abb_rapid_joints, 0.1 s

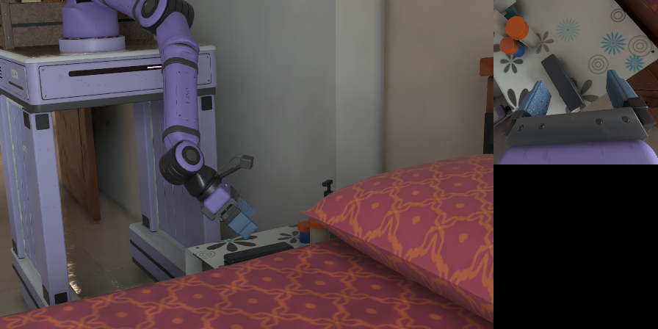R joints -9 98 -29 51 -76 -57 -128, 1020 4 121, 31 63 -71, 89 -45 -1, 94. Camera 2256 -656 584, -86 46 -23, 48 88 -3
MoveAbsJ [-9.4,97.6,-28.9,51.0,-75.9,-57.0,-128.4], vmax, fine, tool0;
g_MoveTo 94.0;

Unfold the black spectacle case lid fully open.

! wait
